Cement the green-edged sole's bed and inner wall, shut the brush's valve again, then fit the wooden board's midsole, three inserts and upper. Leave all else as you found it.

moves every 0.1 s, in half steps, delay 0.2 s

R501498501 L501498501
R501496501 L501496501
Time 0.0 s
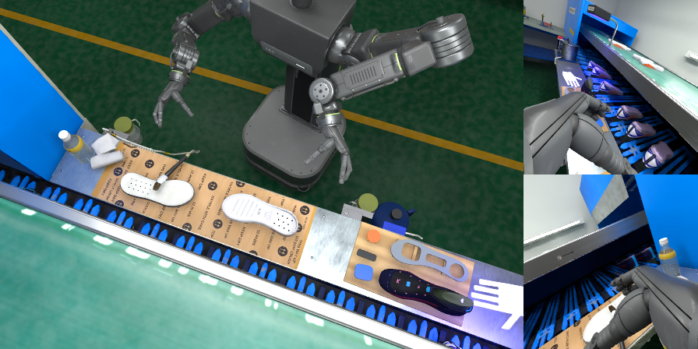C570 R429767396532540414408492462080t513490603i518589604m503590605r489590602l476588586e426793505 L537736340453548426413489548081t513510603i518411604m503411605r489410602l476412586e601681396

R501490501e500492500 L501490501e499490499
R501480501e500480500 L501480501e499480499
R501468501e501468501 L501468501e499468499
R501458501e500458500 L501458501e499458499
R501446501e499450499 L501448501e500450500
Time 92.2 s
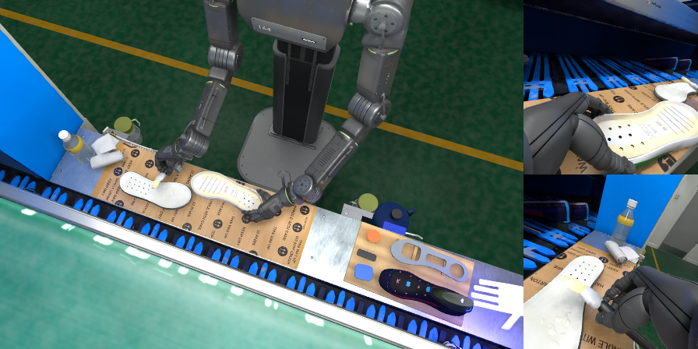C570 R415803367482593468410499544008t515526605i519548605m503545605r490544601l477542592e469749441 L487806340434565538551501586071t513503604i518420605m504419605r490419602l477421590e573747393

R501522501t500505499i499497499m500498499r500499500 Lt500486501i500507501m500504501
Rt500499500i500501500m500501500r500501500l500501500 Lt501481501i500509501m500505501r500502500
Rt500499500i501501500m500501500r500502500l500502500 Li500510501m500506500
Rt500499500i501502500m500502500r500503500l500503500 Lr500503500
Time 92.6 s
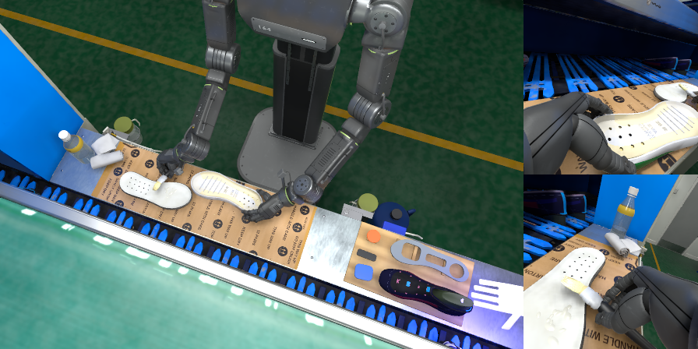C570 R415808367482593467411500546010t515524605i519549605m503545605r490544601l477542592e467749440 L487806340434565538551501586070t513502605i518420606m504419606r490419602l477421590e573747393

Rt500498500i501502500m500503500r500503500l500503500 Lt501481501
Rt499496499i500506500m500507500r500508500l499507500 Ll498502501
Rt498492499i499510500m500513500r500510501l500517500 Lt501482501
Rt498496499r500511501
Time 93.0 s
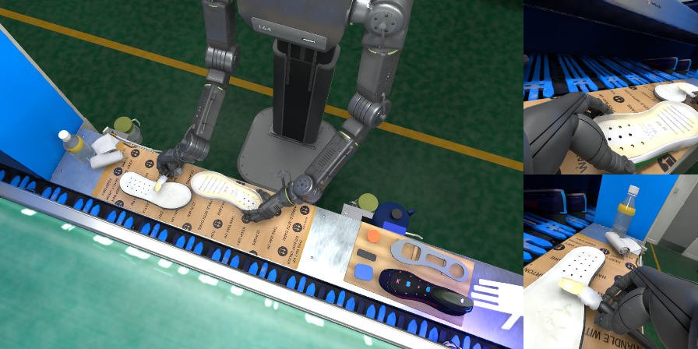C570 R415809367483593467411500546015t515522605i520551605m503548605r490547601l477546592e467749440 L487806340434565538551501586070t514502605i518420606m504419605r490419602l477421590e573747393

Ri499505500r499508501
Ri499501500r499508501l500504500
Ri499500500r499507501
hold
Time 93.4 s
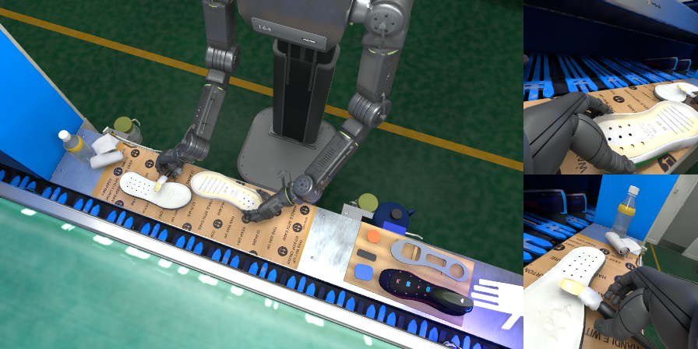C570 R415808367483593467411500546030t513517604i519561605m503560605r490558602l477562592e467749440 L487806340434565539551501586070t514502605i518420606m504419605r490419602l477421590e573747392

R499496501r499505501
R499486501
R499466501r500503500
R501446501r500498500
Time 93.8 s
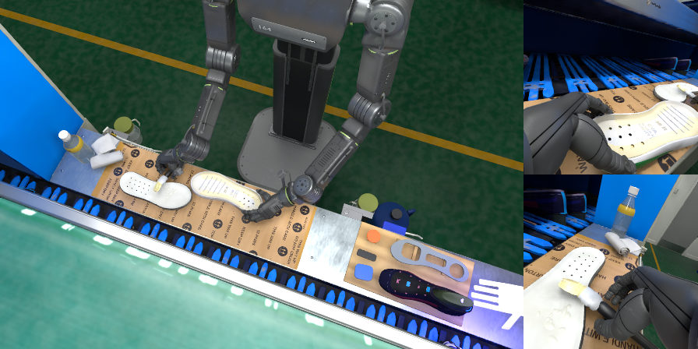C570 R415808367483593467411500546030t513517604i518561605m503560605r489563602l477563592e467749440 L487806340434565539551501586070t514502605i518420606m504419605r490419602l477421590e573747392

R501436501r501497500
R501438501
R500456500r500498500
hold
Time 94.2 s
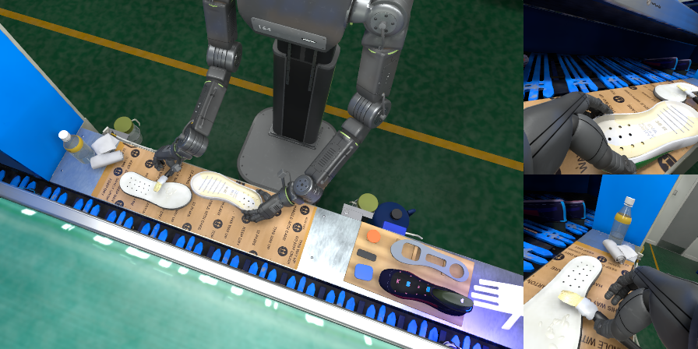C570 R415800367483593467411500546030t513517604i518561605m503560605r489562603l477563592e468749442 L487806340434565538551501586070t514502605i518420606m504419605r490419602l477421590e573747393

hold
Lt500481500i499511501r500503501
R501498501
hold
R501510501494500506500 Lt500483501i500510501r500502500
R501530499484502510500 Lt500485501i500509501m500505500
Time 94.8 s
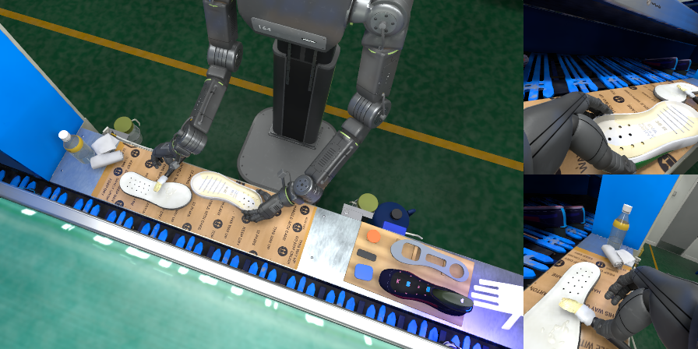C570 R415796367483593467411500546030t513517604i518561605m503560605r489561603l477563592e468749442 L487806340434565538551501586069t514502605i518420606m504419605r490419602l477421590e573747392

R504546499479502513500 Lt500486501i500508501
R504552499479502513500 Ll498501500
R504548499484500510500 Lt500486501
R503544500
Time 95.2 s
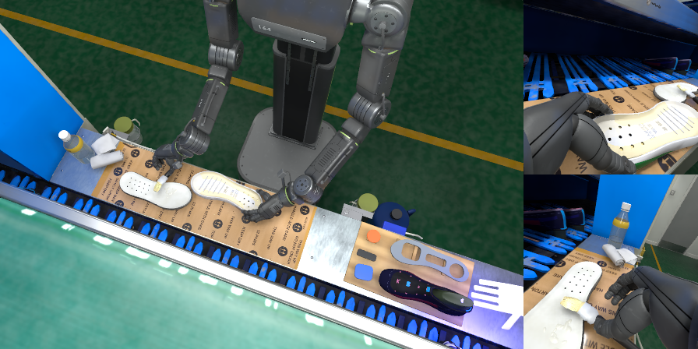C570 R415799366479590462412499547030t513517604i518561605m503560605r489561603l477563592e469749443 L487806340434565538551501586070t514502605i518420606m504419605r490419602l477421590e573747393

R501534501
hold
hold
hold
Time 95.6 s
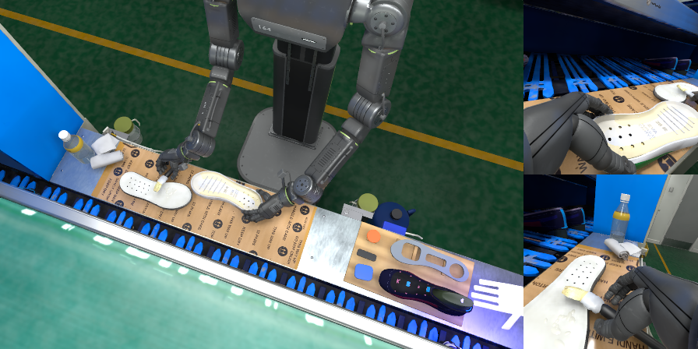C570 R416807366475586456412498547030t513517604i518561605m503560605r489561603l477563592e469749443 L487806340434565539551501586070t514502605i518420606m504419605r490419602l477423591e573747392

Rt499504500i500495500m500495500r500495500l500496500
hold
Rt500504500i500494500m500495500l500496500 Ll497498499
Rt500504500i500494500m500495500r499495500l500495500
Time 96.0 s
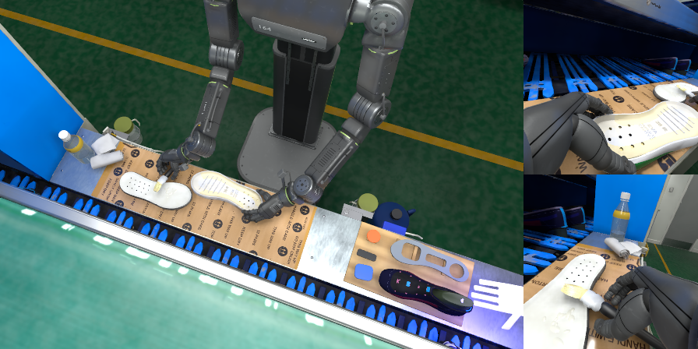C570 R415808366474586456412498547028t513518604i518559605m503559605r490560602l477562592e469749443 L487806340434564539551501586070t513502605i518420606m504419605r490419602l477423591e573747392

Ri500494500m500495500r499495500l500495500
Rt500503500i500494500m500495500r499495500l500494500
Rt500499500i500499499m500495500r500494500l500494500
Rm500495500l500494500
